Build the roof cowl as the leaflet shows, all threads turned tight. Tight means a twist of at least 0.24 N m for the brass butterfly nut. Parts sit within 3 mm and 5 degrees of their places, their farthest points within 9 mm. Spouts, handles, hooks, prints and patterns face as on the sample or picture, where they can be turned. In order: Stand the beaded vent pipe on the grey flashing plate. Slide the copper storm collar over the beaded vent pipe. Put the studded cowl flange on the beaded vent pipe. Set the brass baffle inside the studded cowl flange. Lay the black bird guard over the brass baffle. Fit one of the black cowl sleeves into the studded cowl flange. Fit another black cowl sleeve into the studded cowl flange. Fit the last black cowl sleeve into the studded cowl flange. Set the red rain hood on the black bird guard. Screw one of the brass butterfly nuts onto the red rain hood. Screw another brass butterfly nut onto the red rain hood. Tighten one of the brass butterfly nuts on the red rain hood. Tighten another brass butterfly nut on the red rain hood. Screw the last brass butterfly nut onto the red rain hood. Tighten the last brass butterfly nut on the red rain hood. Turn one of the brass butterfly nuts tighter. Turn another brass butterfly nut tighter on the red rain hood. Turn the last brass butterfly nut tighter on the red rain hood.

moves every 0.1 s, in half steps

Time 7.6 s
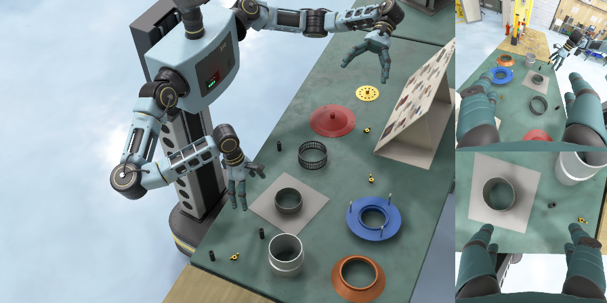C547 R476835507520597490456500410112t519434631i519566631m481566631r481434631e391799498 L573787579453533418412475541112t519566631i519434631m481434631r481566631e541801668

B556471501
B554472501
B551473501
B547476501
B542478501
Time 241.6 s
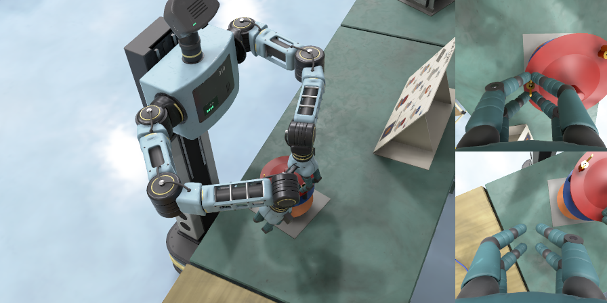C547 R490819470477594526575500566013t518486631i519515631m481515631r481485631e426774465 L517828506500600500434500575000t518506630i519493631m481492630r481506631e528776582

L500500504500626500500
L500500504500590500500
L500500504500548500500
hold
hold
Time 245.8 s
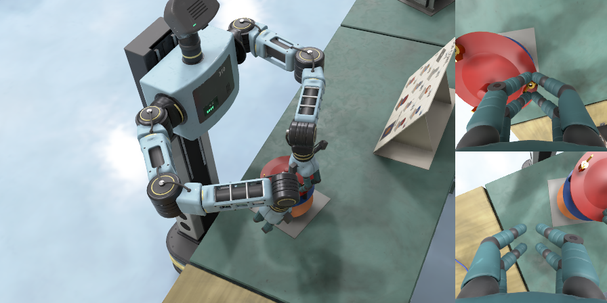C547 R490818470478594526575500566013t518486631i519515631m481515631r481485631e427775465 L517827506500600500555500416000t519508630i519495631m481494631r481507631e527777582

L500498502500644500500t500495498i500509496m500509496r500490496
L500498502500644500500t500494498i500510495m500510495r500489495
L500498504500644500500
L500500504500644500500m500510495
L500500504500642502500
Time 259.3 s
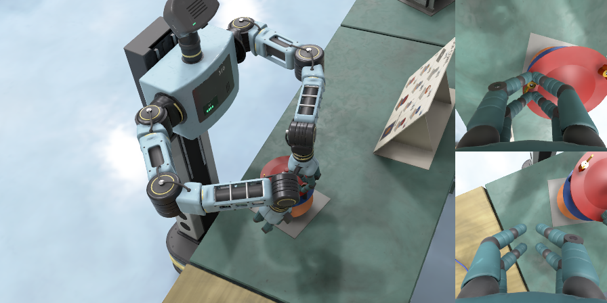C547 R490819470477594526575500566013t518486631i519515631m481515631r481485631e427774465 L517828506501600500418500557000t519507631i519495631m481496631r481507632e528775582

L500500502500642502500t500497498i500506497m500505497r500492496
L500498502500626500500t500498499i500505498m500504498r500494497
L500494502500550500500
L500488504500460500500t500494497i500509495m500509495r500489495
L500482504500394500500t500494498i500509496m500509496r500490496
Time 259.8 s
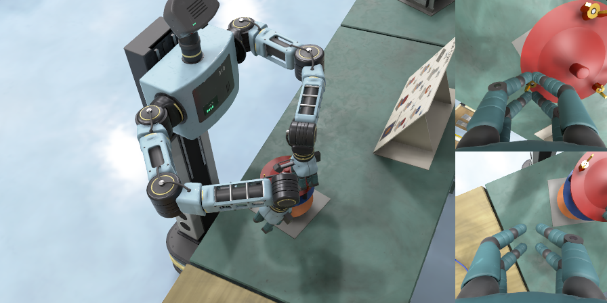C547 R490819470477594526575500566013t518486631i519515631m481515631r481485631e426774465 L517827506500600500464500593000t519507631i519495631m481495631r481507631e528774582

L500480504500368500500t500494497i500510495m500510495r500489495
L498484504500360500500r500488495
L498488504500360500500t499493497i500511495m500511495
L500492504500358500500
L500496502500358500500
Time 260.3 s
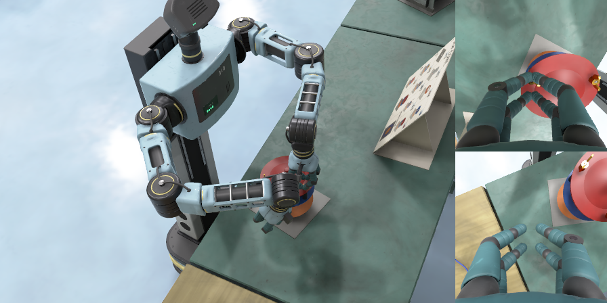C547 R490819470477594526575500566013t518486631i519515631m481515631r481485631e426774465 L517824506500600500402500520000t518507631i519495631m481495631r481507631e527773582

L500498502500358500500t500497499i500506497m500506497r500493497
L500500504500358498500t500498499i500505498m500505498r500494497
L500498504500358498500
L500498504500358498500i500504498m500505498e498506500
L498498504498358500500r500494498
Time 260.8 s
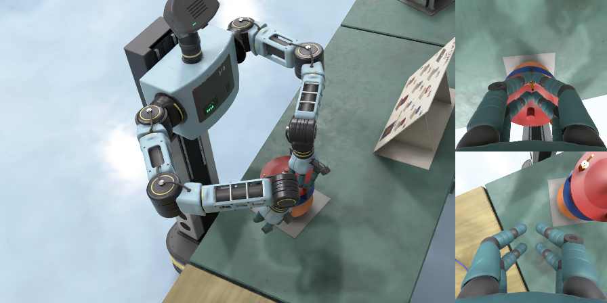C547 R490819470477594526575500566013t518486631i519515631m481515631r481485631e426774465 L517824506500600500434500425000t518508631i519495631m481495631r481507631e527773582

L498500504498358500500r500495498
L500506504500358500500m500504498
L500514502500360500500t500498499r500495497
L500518502500360500500
L500518502500374500500
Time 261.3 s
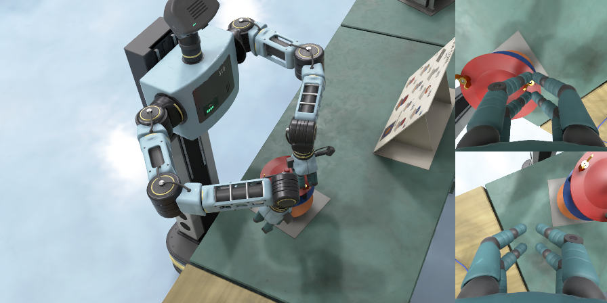C547 R490819470478594526575500566013t518486631i519515631m481515631r481485631e426774465 L517826506500600500532500405000t518508631i519495631m481495631r481507631e527774582

L500514504500450500500
L500508504500540500500m500504498r500495498
L500502504500606500500
L500500504500634500500
L498500504500640500500i500504498
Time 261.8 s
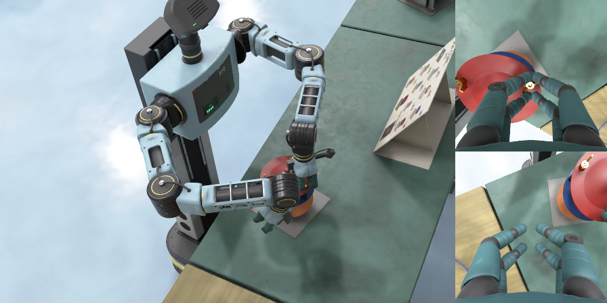C547 R490819470477594526575500566013t518486631i519515631m481515631r481485631e426774465 L517828506500600500512500401000t518508631i519495631m481495631r481507631e527775582

L498500504500642500500t500496498i500506497m500506497r500493497
L500498504500642500500t500494497i500510495m500509495r500489495
L500498504500642500500
L500498504500642500500t500494498m500509496
L500498504500642500500m500509496r500489495
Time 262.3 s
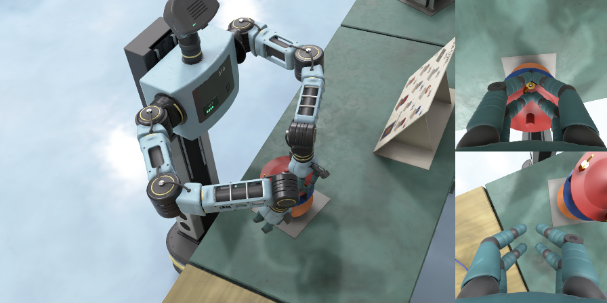C547 R490819470478594526575500566013t518486631i519515631m481515631r481485631e426774465 L517828506500600501420501440000t519507630i519496631m481496630r481507631e527775582

L502498502500640502500
L502500502500640502500m500510496r500488495
L500500502500642502500t500493497i500510495
L500500504498642500500
L500500504498642500500t500493498m500510496
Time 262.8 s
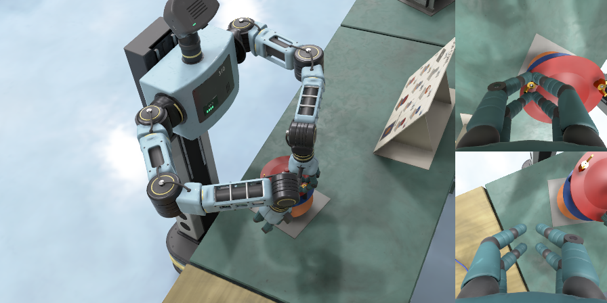C547 R490819470478594526575500566013t518486631i519515631m481515631r481485631e427774465 L517828506500600500408500539000t519507630i519496631m481496630r481507631e527775582

L500500502500642500500
L500500502500642500500i500511496
L500500502500634500500
L500498504500596500500
L500498504i500511495
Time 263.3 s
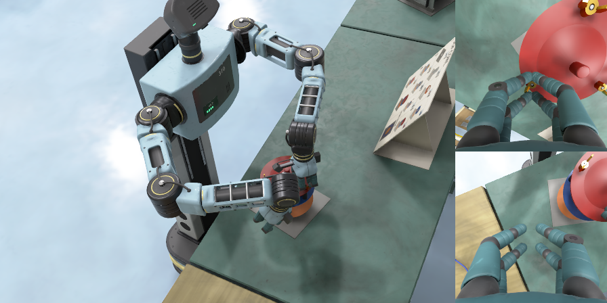C547 R490819470478594526575500566013t518486631i519515631m481515631r481485631e427774465 L517828506500600500480500598000t519507631i519495632m481496631r481507631e528775582

hold
Lt500496498i500508496m500507497r500490497
Lt500497499i500506497m500505498r500493498
hold
L500496504500476500500
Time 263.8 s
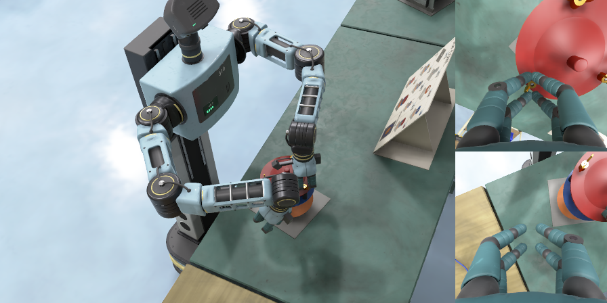C547 R490819470478594526575500566013t518486631i519515631m481515631r481485631e427774465 L517828506500600500488500599000t519507631i519495632m481495631r481507632e528775582

L500492504500430500500
L500486504500390500500
L498482502500368500500t500496498i500507497m500507497r500491496
L498482502500362500500t500495497i500508496m500508496
L500486502498358500500i500509496m500509496r500489496
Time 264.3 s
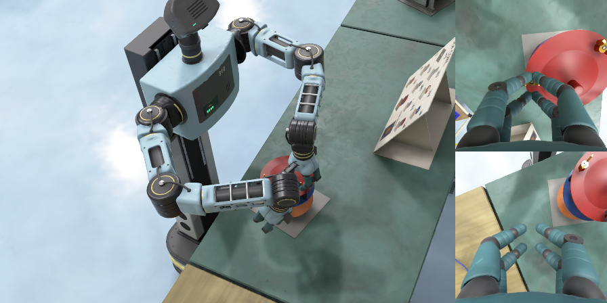C547 R490819470477594526575500566013t518486631i519515631m481515631r481485631e426774465 L517825506500600500425500566000t519507631i519495631m481495631r481507632e527773582

L500490504498358500500t500494497i500510495m500510495r500488495
L500494504500358500500i500511495m500511495r500488494
L500496504500358500500t500496499i500507497m500507497r500492496
L500498504500358500500t500497499i500505498m500505498r500494497
L500498504500358500500t500497499
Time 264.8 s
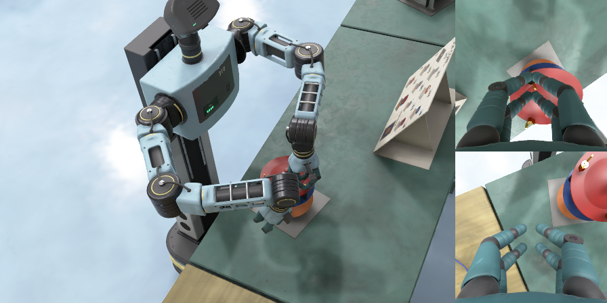C547 R490819470477594526575500566013t518486631i519515631m481515631r481485631e426774465 L517824506500600500405500467000t519507631i519495631m481495631r481507632e527773582

L500498504500358500500m500505497
L500498502500358498500r500494497
L500500502500358498500t500498498m500505497
L498504502500358498500i500505497
L498510504498358500500t500498499m500504498
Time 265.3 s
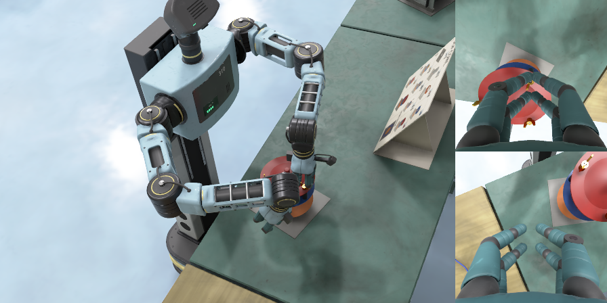C547 R490819470477594526575500566013t518486631i519515631m481515631r481485631e426774465 L517824506500600500481500402000t519508630i519495631m481495631r481507631e527772582

L498516504498358500500i500504498r500495497
L500518504500358500500i500504498e498516496
L500516504500408500500
L500510504500498500500r500495498
L500506504500578500500i500504498
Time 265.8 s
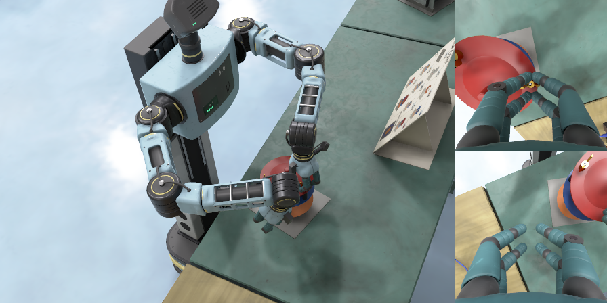C547 R490819470477594526575500566013t518486631i519515631m481515631r481485631e426774465 L517828506500600500554500416000t519508631i519495631m481495631r481507631e528774582

L500500504500622500500
L500500504500638500500r500495498
L500498504500642500500
L500498502500642500500t500496498i500506497m500506497r500493497
L500498502500642500500t500494497i500510495m500509495r500489495
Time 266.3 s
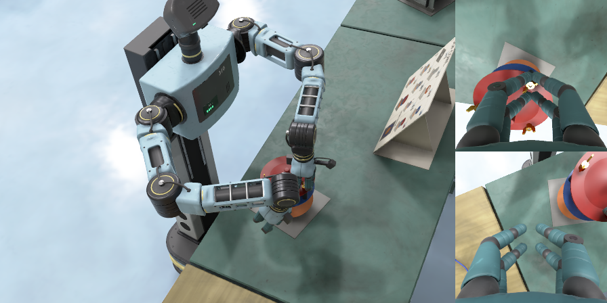C547 R490819470478594526575500566013t518486631i519515631m481515631r481485631e426774465 L517828506500600500462500408000t519508631i519495631m481495631r481507631e527774582

L500498504500642500500
L500500504500642500500t500494498m500510496
L500500504500642502500i500510496r500489495
L500500504500642502500t500494498
L502500502500642502500r500488495
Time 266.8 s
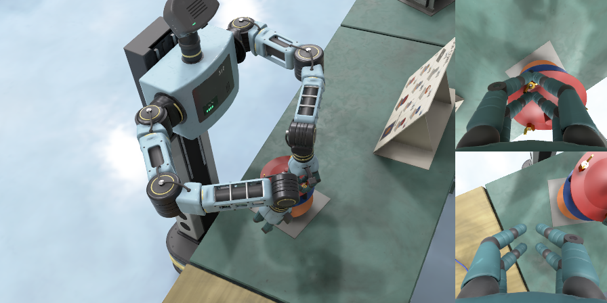C547 R490819470478594526575500566013t518486631i519515631m481515631r481485631e427774465 L517828506500600500401500487000t519507630i519496631m481496630r481507631e527774582

L502500502500642500500t500493498m500510496
L500500502500642500500
L500498502500642500500
L500498502500642502500i500511495r500487495
L500498502500642502500
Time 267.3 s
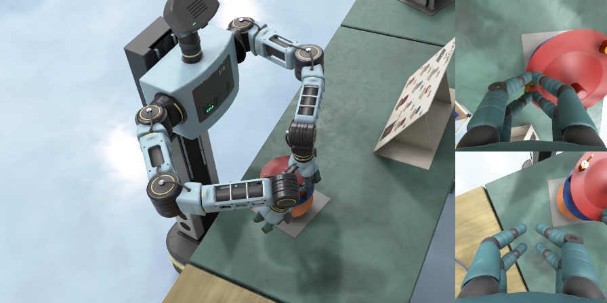C547 R490819470477594526575500566013t518486631i519515631m481515631r481485631e427774465 L517828506500600500439500579000t519507631i519495631m481496631r481508632e527774582

L500496504
L500492504500504500500
L500486504500422500500
L500482504500376500500t500494498i500510496m500509496r500489495
L498482504498362500500t500494497i500511495m500510495r500488494
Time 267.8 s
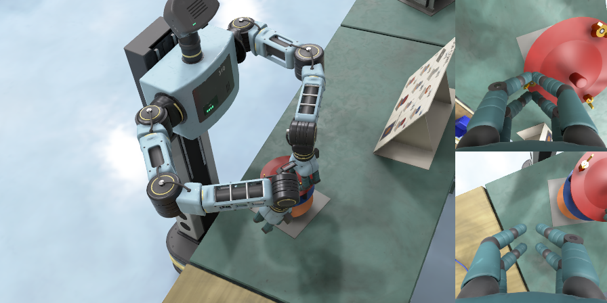C547 R490819470477594526575500566013t518486631i519515631m481515631r481485631e426774465 L517826506500600500440499580000t519507631i519495631m481496631r481507632e527774582

L500486504500360498500
L500490502500360498500
L500494502500358500500
L498496502498358500500
L498498504498358500500t500496499i500507497m500507497r500492497
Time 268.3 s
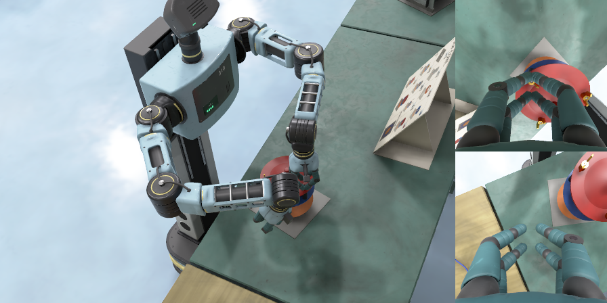C547 R490819470477594526575500566013t518486631i519515631m481515631r481485631e426774465 L517824506500600500401500488000t519507631i519495632m481495631r481507632e527772582

L500498504500358500500t500498498i500505497m500505497r500494497
L500500504500358500500t500498498
L500500504500358500500m500505497
L500500504500358500500t500497499r500494497
L500502504500358500500m500505498
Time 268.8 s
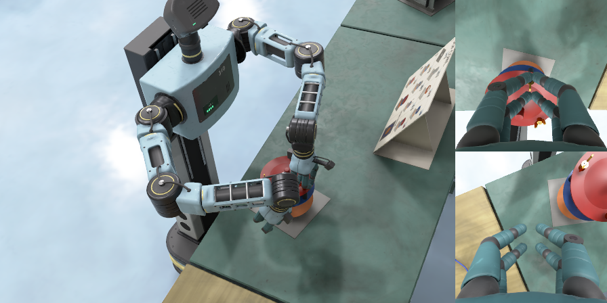C547 R490819470477594526575500566013t518486631i519515631m481515631r481485631e426774465 L517824506500600500461500408000t519508630i519495631m481495631r481507631e527772582

L500508504500358500500t500497499i500504498
L498514504500360498500m500504498
L498518504500360498500r500495498
L498516502500408500500
L500512502500496500500t500498499
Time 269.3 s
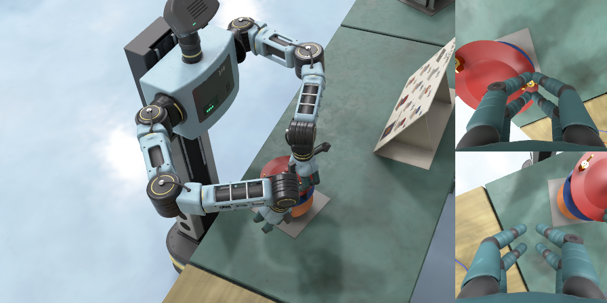C547 R490819470477594526575500566013t518486631i519515631m481515631r481485631e426774465 L517827506500600500555500416000t519508631i519495631m481494631r481507631e527773582

L500506502500578500500
L500502504500624500500
L500500504500638500500m500504498
L500498504500640500500i500504498
L500498504500642500500t500495498i500509496m500509496r500491495
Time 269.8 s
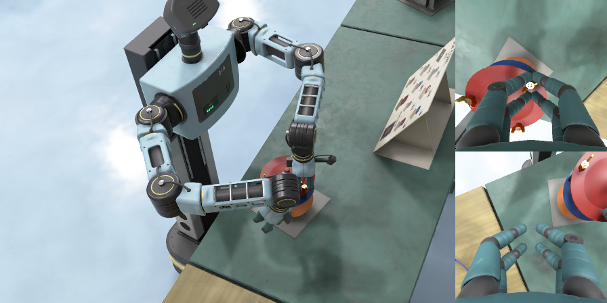C547 R490819470478594526575500566013t518486631i519515631m481515631r481485631e426774465 L517828506500600500481500402000t519508630i519495631m481495631r481507631e527773582

L500498504500642500500t500494498m500510496r500490495
L500500504500642502500i500510496r500489495
L500500504500642502500t500494498
L500500504500642500500m500510496
L500500502500642500500t500493497
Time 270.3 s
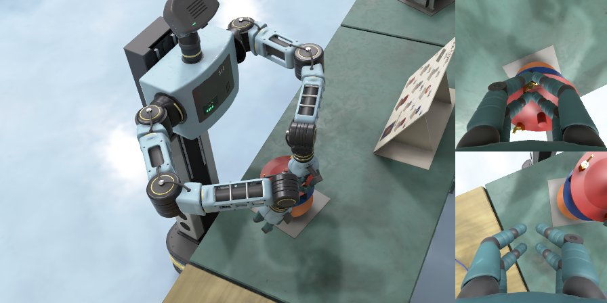C547 R490819470478594526575500566013t518486631i519515631m481515631r481485631e426774465 L517828506500600500405500467000t519507631i519496631m481496631r481507631e527774582

L502500502500642500500r500488495
L502500502500642500500i500510495
L502498502500642502500t500493498m500510496
L500498502500642502500
L500498502500640502500
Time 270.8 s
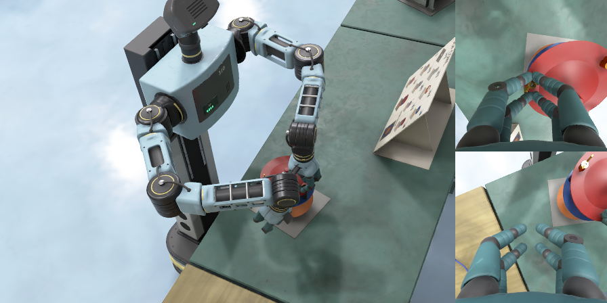C547 R490819470477594526575500566013t518486631i519515631m481515631r481485631e427774465 L517828506500600500425500566000t519507631i519496631m481496631r481507632e527774582

L498500504500642500500m500510495
L500500504500616500500
L500500504500572500500i500511495
hold
Lt500495498i500509496m500508496r500489496
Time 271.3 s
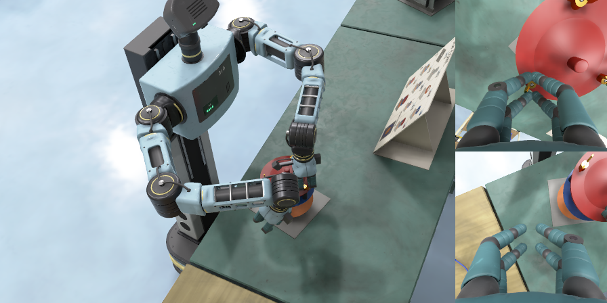C547 R490819470478594526575500566013t518486631i519515631m481515631r481485631e426774465 L517828506500600500487500599000t519506631i519495631m481496631r481508632e527774582

Lt500497498i500507497m500505497r500492497
Lt500497499i500506498m500505498
L500498502498492500500
L500492502498454500500
L500488504500410500500
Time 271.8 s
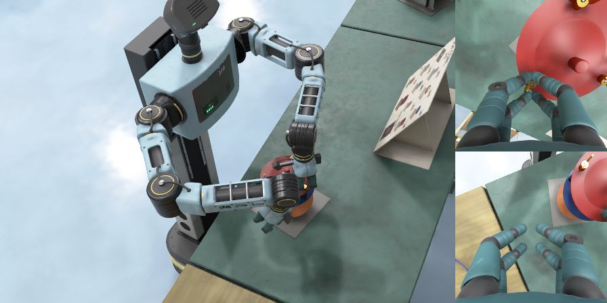C547 R490819470477594526575500566013t518486631i519515631m481515631r481485631e426774465 L517828506500600500480500598000t519507631i519495632m481495632r481507632e528774582

L498482504500376500500i500506497
L498480504500362500500t500496498i500507497m500507497r500492497
L498484504500358500500t500495498i500508496m500508496r500491496
L500488504500358500500i500509496m500509496r500490496
L500492504500358500500t500494497i500510495m500510495r500489495
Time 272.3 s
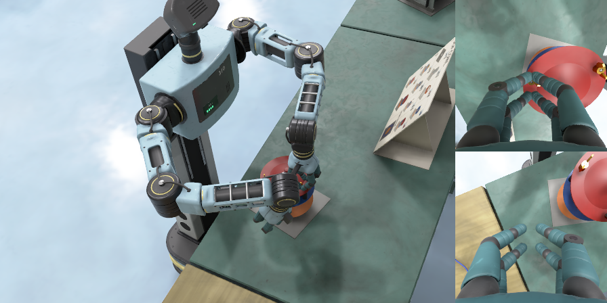C547 R490819470478594526575500566013t518486631i519515631m481515631r481485631e426774465 L517825506500600500408500539000t519507631i519495632m481495631r481507632e527772582

L500496502500358498500t500493497i500511495m500511495r500488495
L500498502500358498500t500497498i500506497m500506497r500493497
L500498502500358498500i500505497
L500498504498356500500m500505497r500494497
L500500504498356500500t500497499
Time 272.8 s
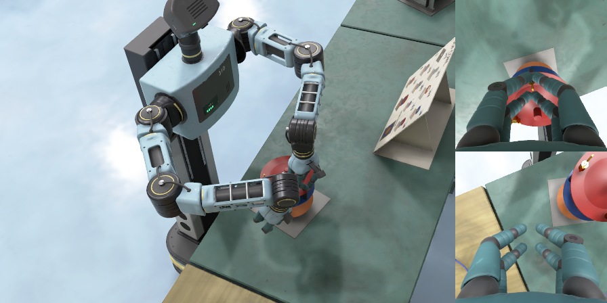C547 R490819470477594526575500566013t518486631i519515631m481515631r481485631e426774465 L517824506500600500421500439000t519507631i519495631m481495631r481507632e527771582

L500500504500356500500
L500500504500358500500i500505498m500505498
L498506504500358500500
L498512504500358500500t500498499
L500518504500358500500r500495498e498514496
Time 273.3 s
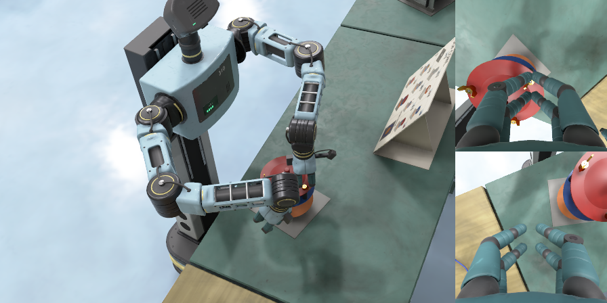C547 R490819470477594526575500566013t518486631i519515631m481515631r481485631e426774465 L517825506500600500514500401000t519507631i519495631m481494631r481507631e527771582

L500518504500372500500m500505498e498516496
L500514504500450500500i500504498
L500508502500540500500
L500502502500606500500m500504498
L498500504500634500500
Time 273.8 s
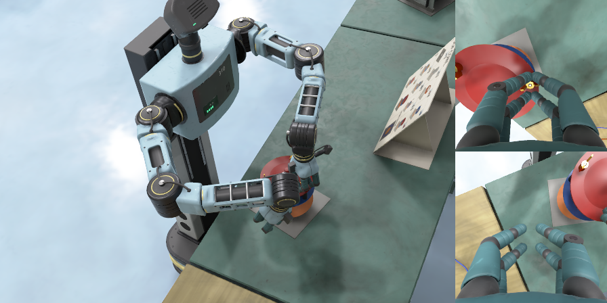C547 R490819470478594526575500566013t518486631i519515631m481515631r481485631e426774465 L517828506500600500534500406000t519508631i519495631m481494631r481507632e527774582

L498498504500640500500
L500500504498642500500r500496498
L500500504498642500500t500495497i500509495m500509495r500491495
L500500504500642500500t500494497i500510495m500510495r500490494
L500498504500642500500r500489495
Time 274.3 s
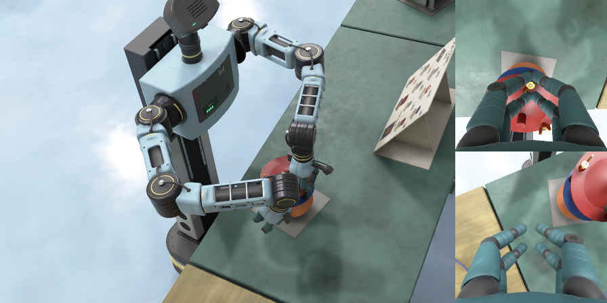C547 R490818470478594526575500566013t518486631i519515631m481515631r481485631e426774465 L517828506500600500436500423000t519507630i519496630m481495630r481507631e528774582

L502498502500636500500
L502498502500596500500m500510496
L502500502500552500500t500494498i500510496
hold
L500500502t500493498m500510496r500488495
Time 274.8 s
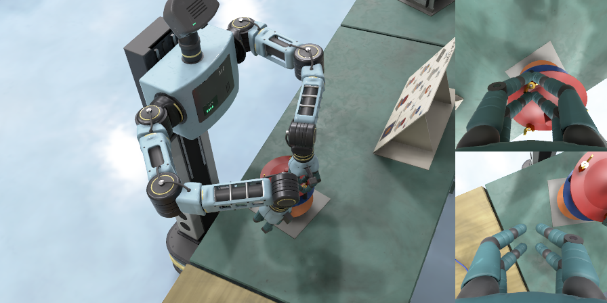C547 R490818470478594526575500566013t518486631i519515631m481515631r481485631e427774465 L517828506500600500403500476000t519507630i519496631m481496630r481507631e527774582

hold
hold
R489498507498494500500t500497500i500503500m500503500r500497500 L500500502500494500500i500511495
R473500511498484498500e478486496 L500498502500490500500t500497499i500505498m500504498r500493497
R447500523496468496500m500502500r500498500 L500498502498482500500
R424502535497452494500 L500498502498478500500t500498499
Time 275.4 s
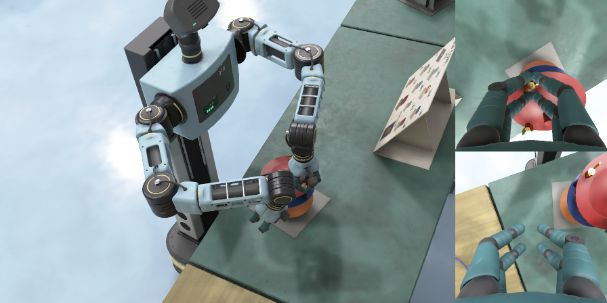C547 R486819471477595523570500572018t518483631i519517631m481517631r481483631e423773464 L517828506500600500404500472000t519507631i519495631m481496631r481507632e527774582

R403502546495434491500 L500496504498478500500m500504498r500494497
R394502556493422491500 L500494504500480500500i500505498m500504498
R399502562495412489500 L500484504500486500500t500500499i500501498m500500498r500498498
R413502568495408487500 L498472504t500504499i500495499m500495499r500503499
R440502572499406488500 L499458510500488500500t500511500i500487500m500487500r500511500
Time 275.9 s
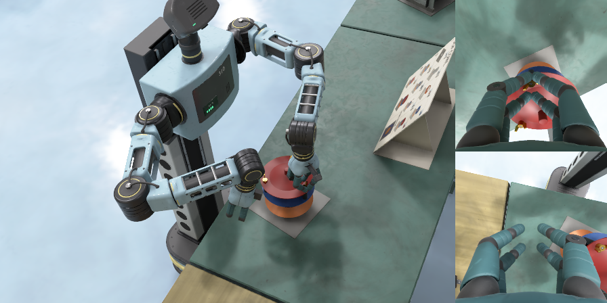C547 R466820482477597505521500598019t518483631i519518631m481517631r481483631e404773463 L517826506500600500409500460000t519509630i519494631m481493630r481508631e527773582

R468504577501404488500 L498448518500480500500m500488501r500511501
R504504581503404488500e518492498 L499450534498460500500
R534504584503404486500 L497460548498442500500t500502500r500504500
R562502585505406486500 L498476562498422498500m500499500r500501500
R580504584509410489500 L497492570498410498500
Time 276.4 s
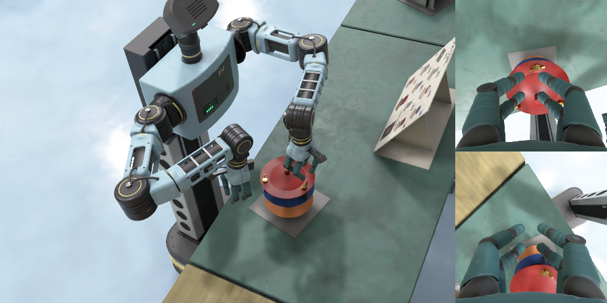C547 R467821498488599493452501588019t518483631i519518631m481517631r481483631e408772463 L516817513501600499426500433020t519518631i519482631m481482631r481518631e532768588

R587508577509420491500 L494502576498402498500t500499500
R586510569509430491500 L494506576498400498500i500501500m500501500r500499500
R567512553507448493500 L492510578500398498500
R549512537505466494500 L492514576500400498500
R526510521504482496500 L493520572502406498500
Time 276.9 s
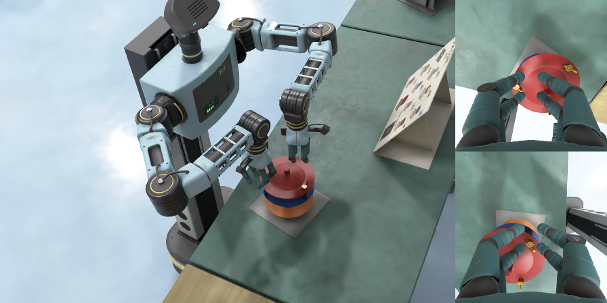C547 R483823511496600495417500556019t518483631i519518631m481517631r481483631e427773465 L515818528504600499490499401019t519518631i519483631m481482631r481518631e539768601

L496526564502416498500
L495528550502434498500
R500498502 L496524536502454498500
L498516522502474498500
hold
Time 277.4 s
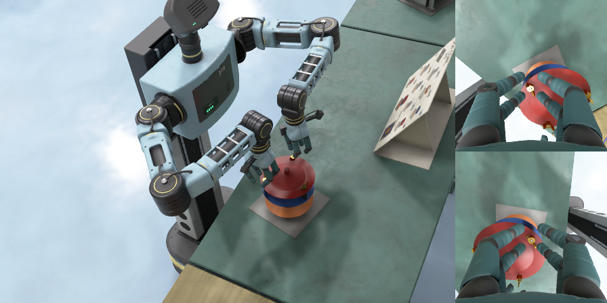C547 R485824512497600496415500553019t518483631i519518631m481517631r481483631e428774465 L515823538505600502535500406018t519518631i519483631m481483631r481517631e542769608

hold
L498500502
hold
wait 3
L498498500
hold
